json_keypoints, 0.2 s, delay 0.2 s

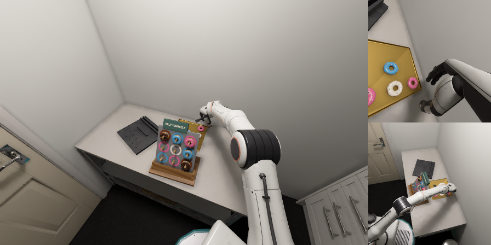R 660 575 127, 23 -11 -97, 52 86 2, 64, tips 21 24 177, 34 109 178, 9 109 178, -14 57 94, -30 56 85. Base. Head 42 45. Camera 2 214 848, 53 48 -70, 67 -74 0
{"arm": {"points": [632.2, 588.9, 242.5, 638.5, 539.4, 125.6, 681.8, 611.2, 127.5], "thumb": [21.3, 23.7, 176.9], "index": [33.5, 108.7, 178.3], "middle": [9.0, 109.0, 177.9], "ring": [-13.9, 56.8, 93.7], "little": [-29.9, 55.7, 84.7]}, "base": [0.0, 0.0, 0.000], "head": [0.738, 0.777]}

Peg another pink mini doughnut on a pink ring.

{"arm": {"points": [647.4, 640.7, 203.3, 641.8, 598.3, 83.5, 687.5, 668.6, 85.9], "thumb": [21.2, 24.0, 177.0], "index": [33.5, 108.1, 178.2], "middle": [9.0, 108.3, 177.8], "ring": [-13.9, 56.7, 93.6], "little": [-29.5, 55.8, 84.9]}, "base": [0.1, 0.0, 0.000]}
